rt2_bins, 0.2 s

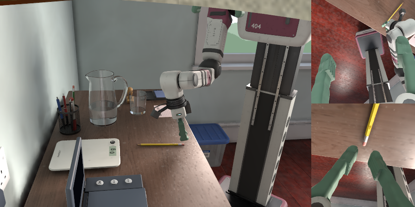R 418 -148 48, -16 21 -97, -78 -62 0, 20. L 527 -22 494, 0 0 -100, 0 -100 0, 100. Camera 1193 287 555, -74 -54 -40, -60 80 3

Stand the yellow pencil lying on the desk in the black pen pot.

0 128 128 128 128 128 128 205 128 128 128 128 128 128 0
